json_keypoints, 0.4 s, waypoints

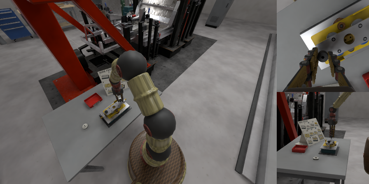R 557 -84 143, 0 -1 -100, 37 93 -1, 25. Base. Camera 35 140 922, 47 -42 -77, -66 -75 0
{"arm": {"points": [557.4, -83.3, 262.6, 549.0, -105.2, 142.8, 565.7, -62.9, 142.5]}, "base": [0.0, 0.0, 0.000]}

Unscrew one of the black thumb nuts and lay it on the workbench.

{"arm": {"points": [570.7, -112.6, 297.8, 555.7, -125.1, 177.9, 586.2, -101.7, 177.8]}}
